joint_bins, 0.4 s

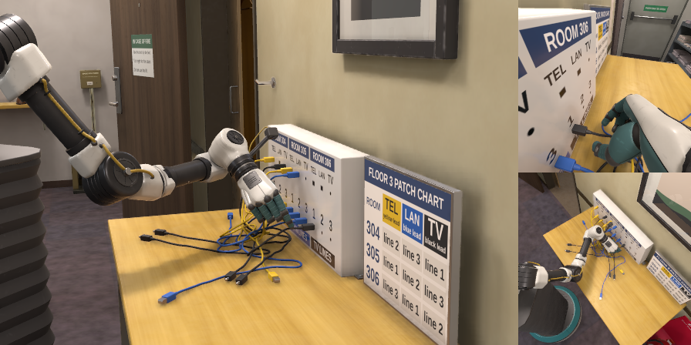R joints 20 24 70 -26 -97 140, 427 -571 83, 33 -42 -85, -78 -63 1, 17, tips 15 24 124, 15 70 125, 7 44 74, -10 40 66, -21 39 59. Torso joints 444. Base. Camera -933 -1306 496, 84 50 -19, 51 -86 -2

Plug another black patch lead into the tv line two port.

98 132 185 136 98 120 42 128 128 128 128 128 128 128 128 128 128 128 128 128 128 128 128 128 128 128
